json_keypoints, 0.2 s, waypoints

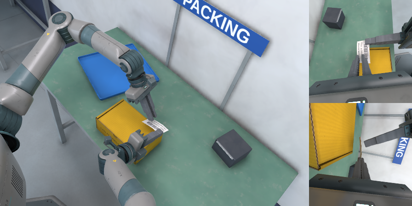R 630 184 943, 80 53 -29, 25 15 96, 0. L 616 260 956, 33 -31 -89, -73 -68 -4, 10. Base. Camera 395 -357 1827, 22 60 -77, 97 -20 12
{"right": {"points": [534.2, 120.8, 977.7, 627.7, 182.4, 933.4, 632.6, 185.4, 952.5]}, "left": {"points": [575.5, 296.5, 1063.2, 604.6, 249.7, 955.5, 626.6, 270.1, 956.8]}, "base": [0.0, 0.0, 0.000]}

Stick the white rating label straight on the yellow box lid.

{"right": {"points": [476.7, 150.3, 986.2, 566.1, 214.7, 937.7, 571.5, 218.4, 956.6]}, "left": {"points": [519.0, 324.1, 1076.3, 536.5, 279.7, 965.1, 560.4, 298.7, 965.5]}, "base": [0.0, -0.1, 0.000]}
